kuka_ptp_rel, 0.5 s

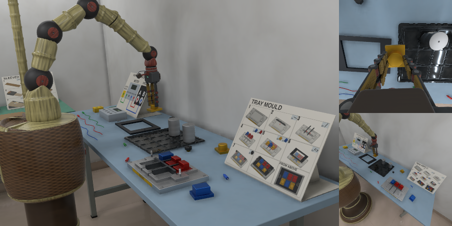R joints -12 21 30 82 1 46 2, 635 139 970, 1 2 -100, 17 -99 -1, 40. Torso joints 252. Base. Camera -10 -1777 1376, 35 91 -23, 93 -37 -7

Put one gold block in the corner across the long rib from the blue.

PTP_REL {A1 12.39, A2 -8.40, A3 3.46, A4 9.93, A5 -0.21, A6 -4.64, A7 -10.98}
GRIP(30.3)
